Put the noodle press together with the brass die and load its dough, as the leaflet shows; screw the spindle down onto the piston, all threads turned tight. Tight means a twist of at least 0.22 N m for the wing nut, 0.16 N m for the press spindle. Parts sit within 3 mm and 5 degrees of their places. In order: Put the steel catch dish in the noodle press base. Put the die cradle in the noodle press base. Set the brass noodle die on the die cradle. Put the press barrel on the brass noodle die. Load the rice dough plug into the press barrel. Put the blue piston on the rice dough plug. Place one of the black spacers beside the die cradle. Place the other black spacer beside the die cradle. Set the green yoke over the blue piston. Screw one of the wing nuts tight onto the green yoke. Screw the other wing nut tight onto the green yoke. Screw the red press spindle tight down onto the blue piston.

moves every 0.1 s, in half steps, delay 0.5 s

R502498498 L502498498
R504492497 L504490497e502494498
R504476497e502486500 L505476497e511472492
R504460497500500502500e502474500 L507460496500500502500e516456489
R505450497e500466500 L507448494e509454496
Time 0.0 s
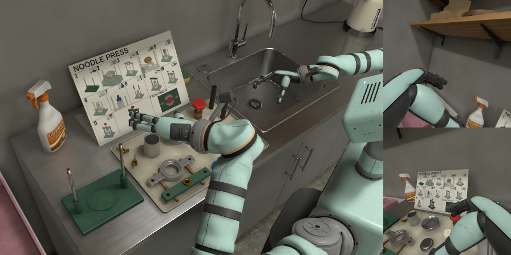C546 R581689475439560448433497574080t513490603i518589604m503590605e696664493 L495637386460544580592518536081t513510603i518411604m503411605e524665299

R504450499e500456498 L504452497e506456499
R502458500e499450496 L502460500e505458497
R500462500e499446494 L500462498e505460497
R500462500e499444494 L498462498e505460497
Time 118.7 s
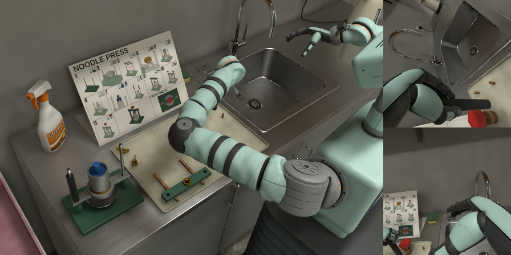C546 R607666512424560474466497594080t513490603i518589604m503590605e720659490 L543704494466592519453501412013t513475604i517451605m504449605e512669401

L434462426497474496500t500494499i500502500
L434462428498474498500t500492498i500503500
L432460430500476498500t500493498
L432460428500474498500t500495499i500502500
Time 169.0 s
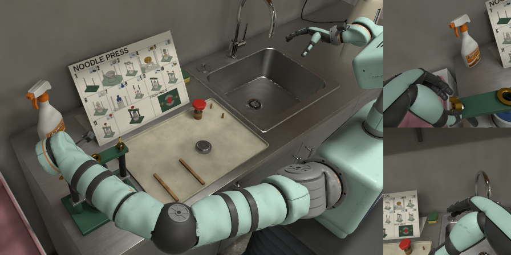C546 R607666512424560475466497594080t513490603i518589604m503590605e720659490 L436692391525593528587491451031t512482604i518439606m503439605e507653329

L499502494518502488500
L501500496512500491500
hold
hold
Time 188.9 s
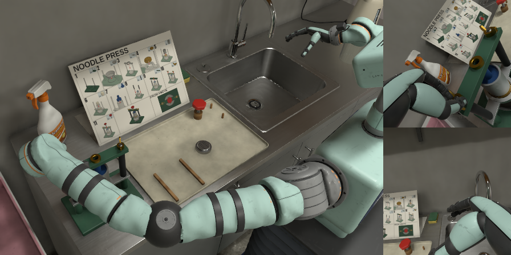C546 R607666512424560475466497594080t513490603i518589604m503590605e720658490 L435695393500600501523501403013t530472602i514447604m503445605e503665338

L504478501500456500500t492508500i501491500
L503456504t494502500i501498500m500499500
L510440510500500500500t496502500i501498500m500498500
L523434522500506500500t499502500
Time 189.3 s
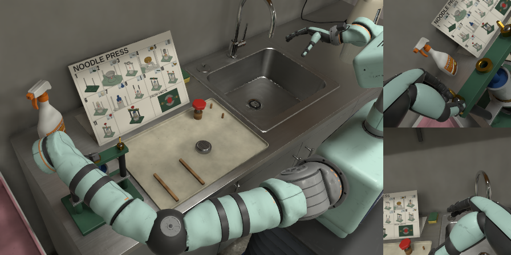C546 R607666512424560475466497594080t513490603i518589604m503590605e720658490 L436695393500600500552500415017t524475604i516447605m503444605e505662331

L539452541500510500500i500498500
L551476557500512500500t500502500i500498500m500498500
L560498571500514500500t500502500i500498500m500498500
L564512581502514500500t500502500i500498500m500498500
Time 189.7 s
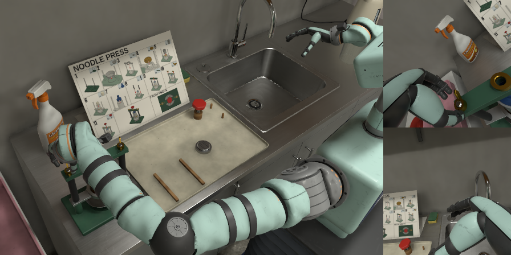C546 R607666512424560475466497594080t513490603i518589604m503590605e720658490 L437691393500600500579500438035t514484604i517437605m503437606e507657328

L566514582502514500500t500503500i500498500m500498500
L568514580500516500500i500498500m500498500
L568514580500516500500t500503500i500498500m500498500
L570514580502516500500i500498500m500498500
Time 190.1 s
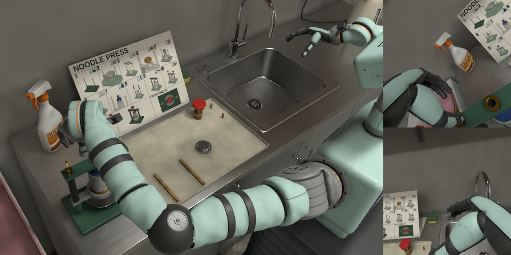C546 R607666512424560475466497594080t513490603i518589604m503590605e720658490 L446681404500600499574500432038t513486604i518435605m503435605e505655331

L570516580502516500500t500502500i500498500m500498500
L568516580502516500500t500502500i500498500m500498500
L566516582500516500500t500502500i500498500m500498500
L566516582500516500500t500502500i500498500m500498500
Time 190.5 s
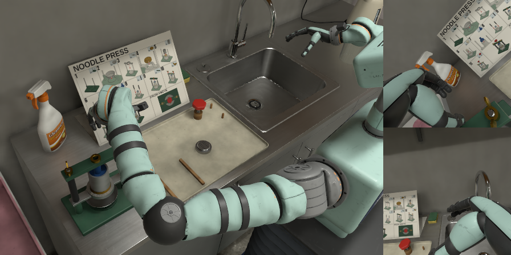C546 R607666512424560475466497594080t513490603i518589604m503590605e720658490 L459685420500600499567500425043t513488604i518433605m503433605e503658337

L568514580502516500500t500503500i500498500m500497500
L568514580502516500500i500498500
L568516580502516500500t500503500i500497500m500498500
L567516578502516500500m500498500
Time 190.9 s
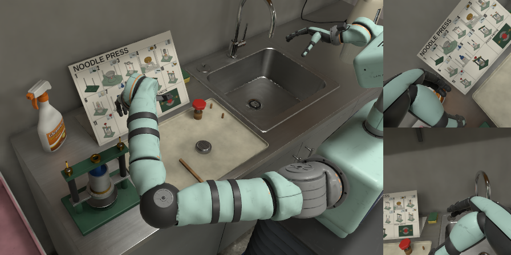C546 R607666512424560475466497594080t513490603i518589604m503590605e720658490 L474689438500600500557500418047t513490604i518431605m503431605e501662348

L567514578500514500500t500502500i500498500m500498500
L568514580500514500500t500502500i500498500m500497500
L566516580502516500500t500502500i500498500
L565516578502516500500t500503500i500498500m500498500
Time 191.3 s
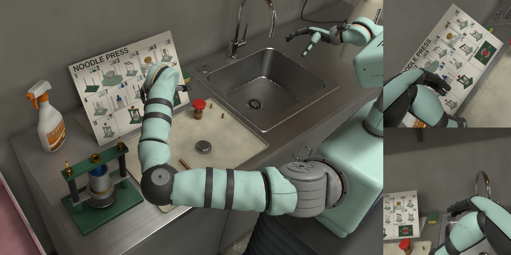C546 R607666512424560475466497594080t513490603i518589604m503590605e720658490 L489693457500600500546500411052t512493604i518429605m503428605e500666364

L565516578502516500500i500498500m500498500
L565520578502516500500t500503500i500497500m500498500
L562532573502514502500
L557548566502512502500m500498500
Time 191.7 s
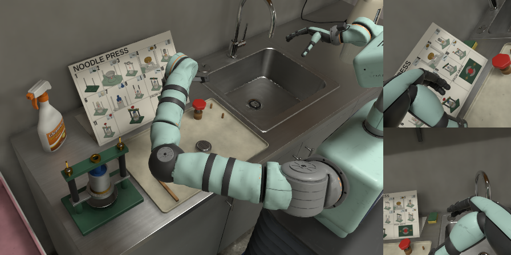C546 R607666512424560475466497594080t513490603i518589604m503590605e720658490 L505697475500600499536499407057t512495604i518426605m503426605e503669382

L543566550502510500500
L530576535502508500500
L514566518
L505552503
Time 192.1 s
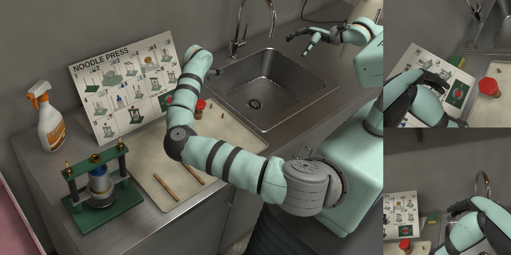C546 R607666512424560475466497594080t513490603i518589604m503590605e720658490 L520702494500600499524499403062t512498605i518423605m503423605e512671400

L500534498
L499520496
L499510496502500500500
hold
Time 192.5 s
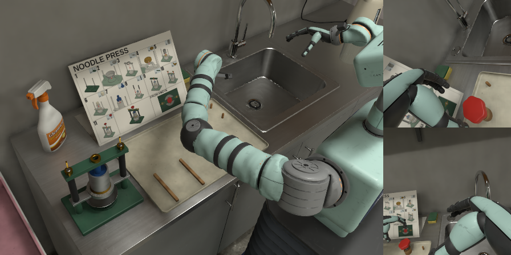C546 R607666512424560475466497594080t513490603i518589604m503590605e720658490 L530716506500600499516499401065t512499605i518422605m503422605e522678411

hold
hold
hold
hold
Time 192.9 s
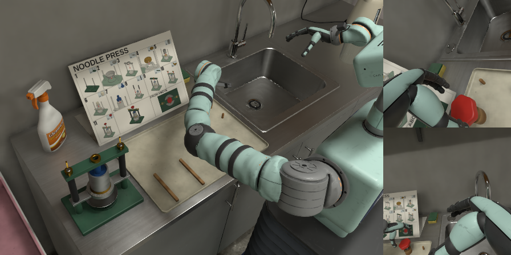C546 R607666512424560475466497594080t513490603i518589604m503590605e720658490 L531725507500600499515499401065t512499605i518422605m503422605e524683411

L497496495
hold
L499498494
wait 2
L502506498t500499500i500502500m501502500
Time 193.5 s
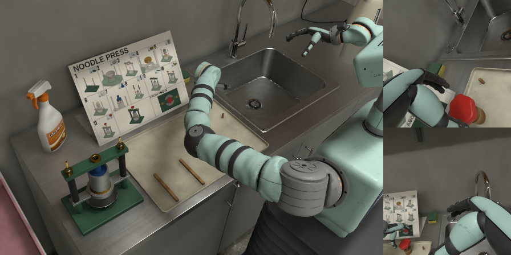C546 R607666512424560475466497594080t513490603i518589604m503590605e720658490 L530725507500600500515500401065t512499605i518422605m503422605e524683411

L502516498t500495500
L502522498t500498500m500502500
L502522498t500494500i500503500m500502500
L502518498t501488500i499509500m500505500
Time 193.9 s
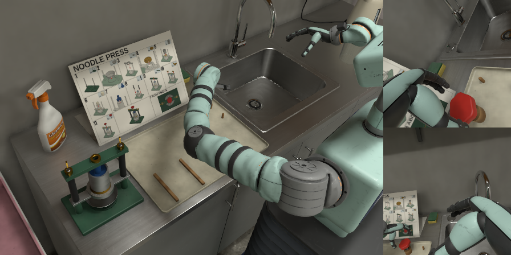C546 R607666512424560475466497594080t513490603i518589604m503590605e720658490 L530726507500600500515500401065t512499605i518422605m503422605e524683410

L502512498t500498500i500501500m500501500
Lt500503500i500499500
L499498496m500499500
Lt500497500i500503500m500503500
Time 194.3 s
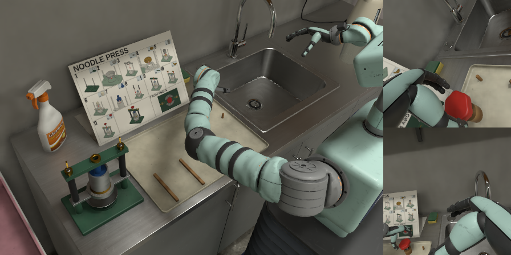C546 R607666512424560475466497594080t513490603i518589604m503590605e720658490 L530730507500600500515500401060t512496605i518424605m503424605e525686410

Lt500490500i500509500m500509500
Lt500499500i500501500m500503500
Lt500491499i500506499m500504499
Lt501478496i499513498m500506498
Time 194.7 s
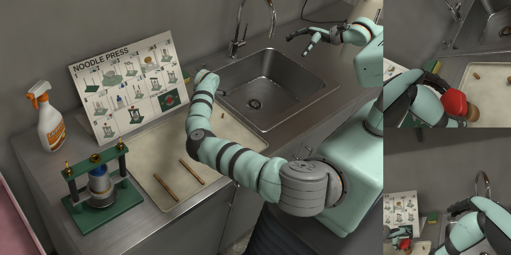C546 R607666512424560475466497594080t513490603i518589604m503590605e720658490 L531733507500600500515500401055t513493605i518426606m504425605e525687411

Lt503466491i499522496m500511498
Lt503467490i499521496m500511498
Lt503465489i499524495m500514497
Lm501515497
hold
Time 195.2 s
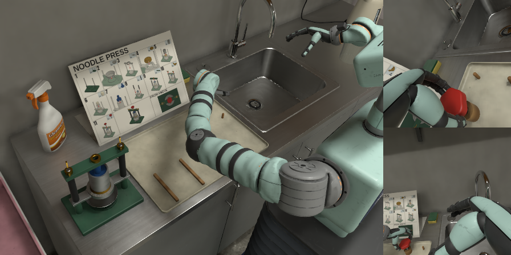C546 R607666512424560475466497594080t513490603i518589604m503590605e720658490 L531733507500600500515500401046t513489605i518431605m504430605e525687410

Lt503467490i500523495m501513497
L502494498t502470492i500520496m501511498
L501478496t502473493i500518497
L499456496t502475494i499516497m501510498
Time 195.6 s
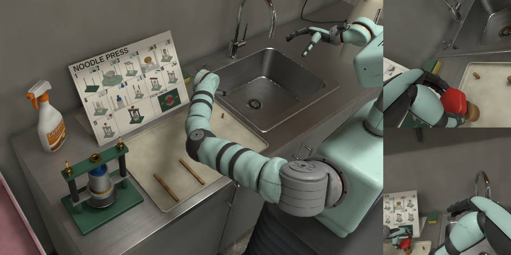C546 R607666512424560475466497594080t513490603i518589604m503590605e720658490 L531733507500600500515500401043t513487604i518432605m503431605e525687410

L499432496t502477494i499515497m500509498
L496416491500498500500t502477495i499515498
L485422477500492500500e471460488
L473436461500486500500t502474494i499516497m501510498
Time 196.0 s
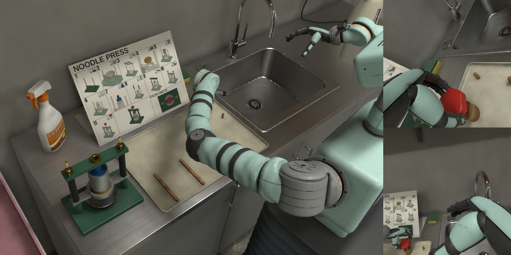C546 R607666512424560475466497594080t513490603i518589604m503590605e720658490 L531732507500600500515500401043t512488605i518433605m503432605e525686410

L459448441500480500500t502473493i499517497
L448454427500474500500i499518497
L443458420500472498500t502472493
L441458420498472498500
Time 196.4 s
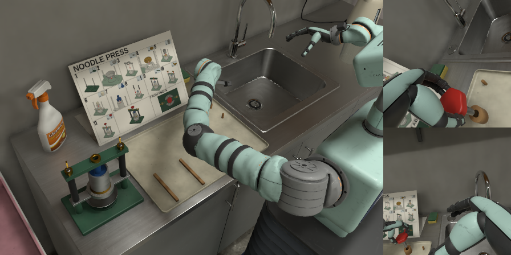C546 R607666512424560475466497594080t513490603i518589604m503590605e720658490 L530719507500600500516500401043t512488604i518433605m503432605e522681410

L443458420498472500500
L443458422498470500500
L443460422498470498500
L443460420498470498500
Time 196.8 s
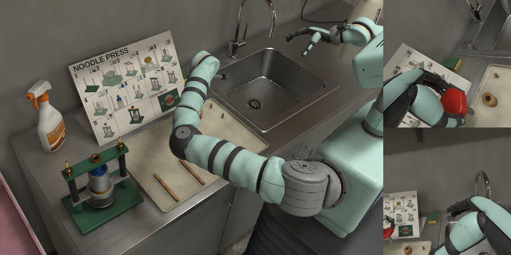C546 R607666512424560475466497594080t513490603i518589604m503590605e720659490 L522708495500600501531501405043t512488604i518433605m504432605e513675400

L440458418498470500500
L440456418500472500500
L443458420500472500500
L443460420498470498500
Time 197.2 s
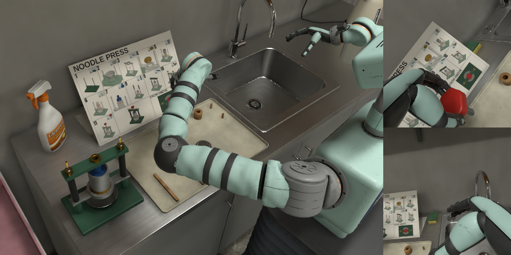C546 R607666512424560475466497594080t513490603i518589604m503590605e720659490 L507697476500600501553501415043t512488604i519433606m504432605e503667382

L443458420498470498500
L443456420498470500500
L441456420498470500500
L443458422500470500500
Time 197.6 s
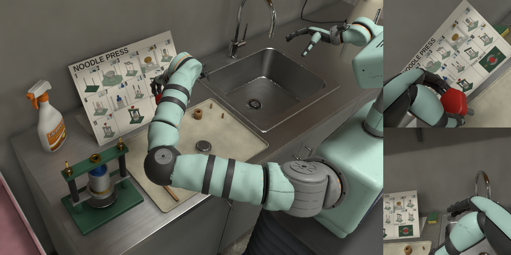C546 R607666512424560474466497594080t513490603i518589604m503590605e720659490 L494689459500600501570501429043t512488604i519433606m504432605e500660368

L443458422500470500500t503473493
L443458420498470500500
L445458422498472500500
L445458423500472500500
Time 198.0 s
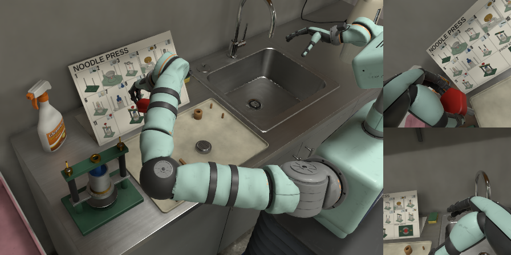C546 R607666512424560475466497594080t513490603i518589604m503590605e720659490 L483681444500600500583500444043t512488604i519433606m504432605e500655358

L448466427500472502500
L451480432498474502500
L462502446498480500500
L476524462500486500500
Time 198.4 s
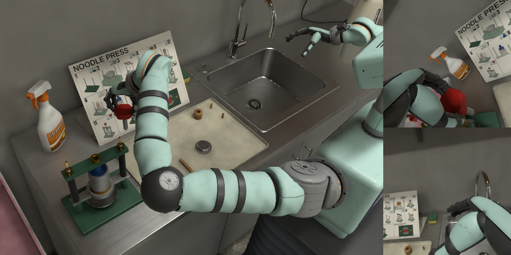C546 R607666512424560475466497594080t513490603i518589604m503590605e720659490 L468671425501600500595500467043t513488604i519433606m504432605e502647345

L487536478
L496538489
L499528494498498500500
L502516500
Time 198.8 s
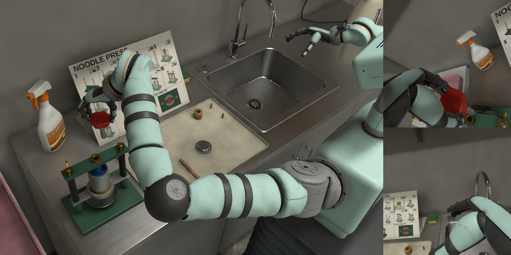C546 R607666512424560475466497594080t513490603i518589604m503590605e720659490 L457666411500600500599500485043t513488604i519433606m504432605e504645340

L502508500
hold
hold
hold
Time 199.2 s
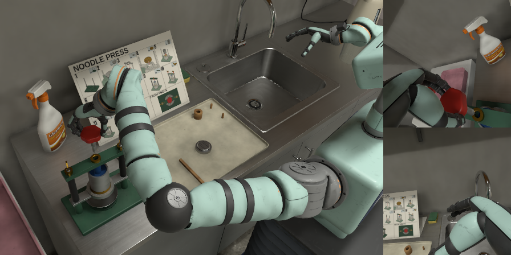C546 R607666512424560475466497594080t513490603i518589604m503590605e720659490 L453674406500600500600500491043t513488604i519433606m504432605e505647336

hold
L504496499
L504496501
L504496501
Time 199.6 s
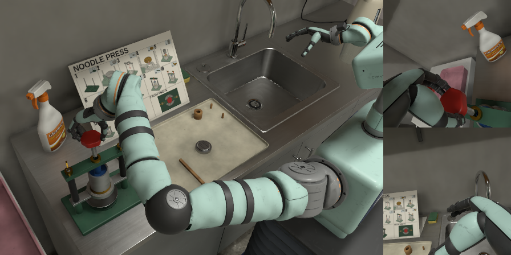C546 R607666512424560475466497594080t513490603i518589604m503590605e720659490 L453676406500600500600500492043t513488604i519433606m504432605e505648336

hold
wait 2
L502498498501500504500
L504502497502500508500
L504504497
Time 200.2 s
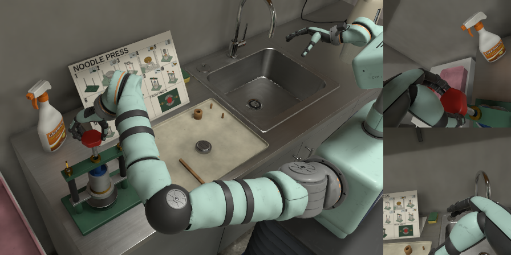C546 R607666512424560475466497594080t513490603i518589604m503590605e720659490 L453676406500600500600500492043t513488604i519433606m504432605e505648336

L502504498
L502506498
L502506500
L502506500
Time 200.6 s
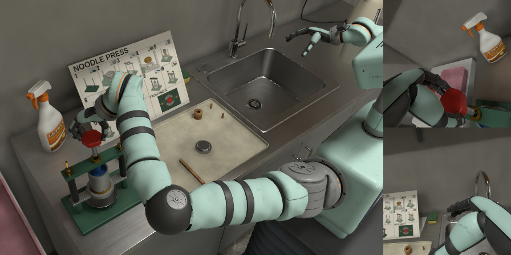C546 R607666512424560475466497594080t513490603i518589604m503590605e720659490 L453677406498600500600502492043t513488604i519433606m504432605e505648336

L502506498
L502506498
L504506499500508500500
L504504497500544500500
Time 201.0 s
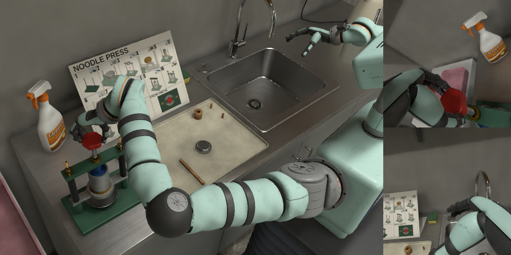C546 R607666512424560475466497594080t513490603i518589604m503590605e720659490 L453679406497600500600503492043t513488604i519433606m504432605e505648335

L504502497500584498500
L504502497502600500500
L502502498502596500500
L502500498502560502500
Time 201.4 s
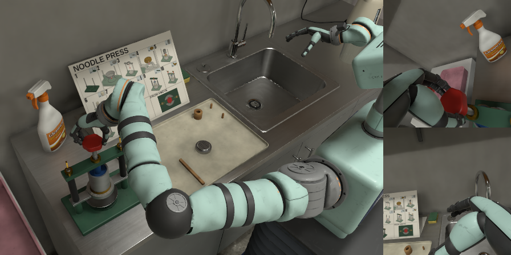C546 R607666512424560475466497594080t513490603i518589604m503590605e720659490 L453681406497600500599503490043t513488604i518433606m504432605e505649334

L500500500502520502500
L500500500500504500500
hold
hold
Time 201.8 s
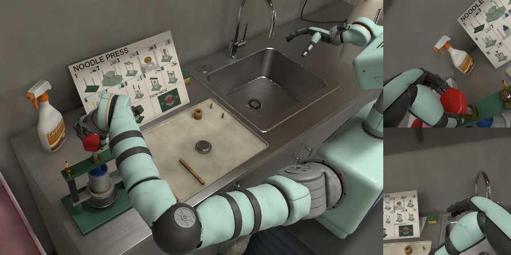C546 R607666511424560475466497594080t513490603i518589604m503590605e720659490 L454681406498600502576503436043t513488604i518432606m503431605e508649327

L498494500505500503500t502479496i499514498m500508499
L492488502512500510500t501493500i499505500m500503500
L482484502517500515500t499500500i500499500m500499500
L470486504518500517500t499499500i500497500m500496500
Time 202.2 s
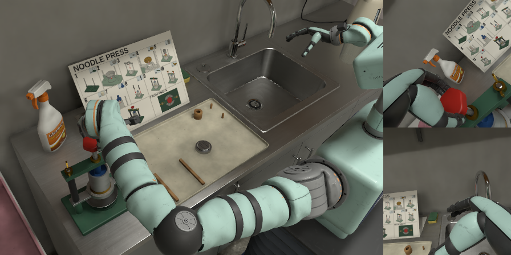C546 R607666512424560475466497594080t513490603i518589604m503590605e720659490 L454681406498600503564504423043t513488604i518433606m504432605e509650326

L455490511515496511500t498496499i500495500m500495500
L447494521509492504500t499493500i500495500m500496500
L455498540505492503500t502494500i500494500m500494500
L471500557500490502500t506500501i500490500m500489500
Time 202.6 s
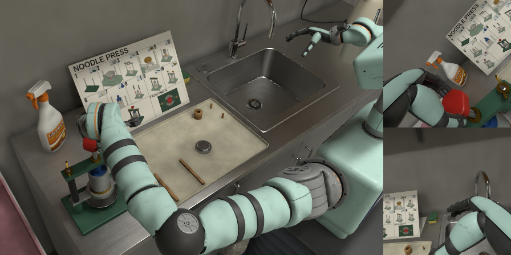C546 R607666511424560475466497594080t513490603i518589604m503590605e720659490 L452680406492599510563513424047t516495605i518435606m504434605e510649323

L499496555500490502500t507503501i500492500m500492500
L525494542500490502500t508504501m500496500
L544494515500490502500t507504500
L551494491500490502500t505504500
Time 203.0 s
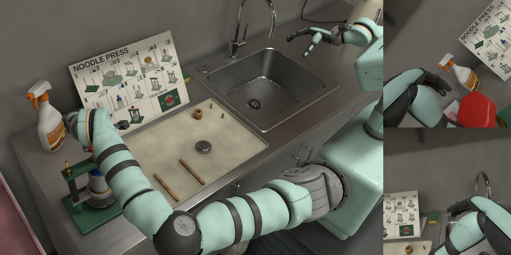C546 R607666510424560475466497594080t513490603i518589604m503590605e720659490 L443679408486598517565521427056t508498604i518430606m503429605e508652326

L547498470502490500500t502506499
L535500452502492500500t499507499
L513500446500492500500t496507499
L490498451498492498500t494505499
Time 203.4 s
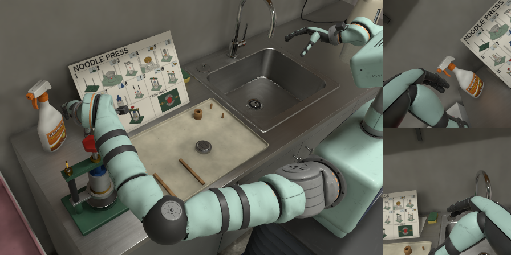C546 R607666512424560475466497594080t513490603i518589604m503590605e720659490 L444679419484598515570522432062t515496605i518421606m503421605e505654333

L468500466500492498500t493502500
L454500485500492498500t493499500
L449500509500492500500t493495501
L451500531500490502500t496492501
